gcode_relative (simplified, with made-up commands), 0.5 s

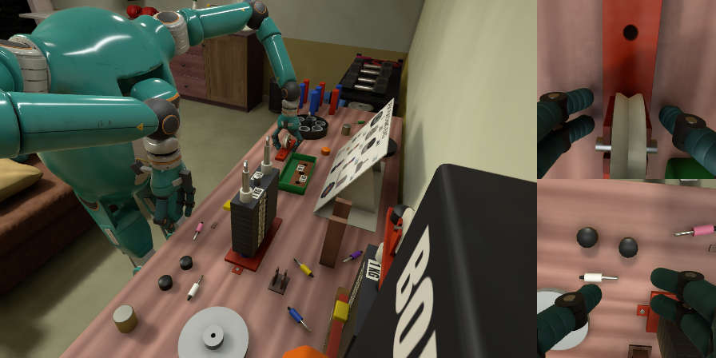R 336 -213 169, 0 -1 -100, -13 99 -1, 37, tips 0 -28 145, 12 26 146, -12 26 146. L 380 436 20, 0 0 -100, 100 1 0, 50, tips 0 34 145, 12 -33 147, -12 -33 146. Base. Camera 675 -569 623, -28 75 -60, 93 37 4

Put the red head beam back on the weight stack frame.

T1 G91 G1 X-0.1 Y-0.3 Z-90.1 A0.2 B-0.4 C-15.0 S37.9
T2 G91 G1 X0.0 Y0.0 Z0.0 A0.0 B0.0 C0.0 S49.8
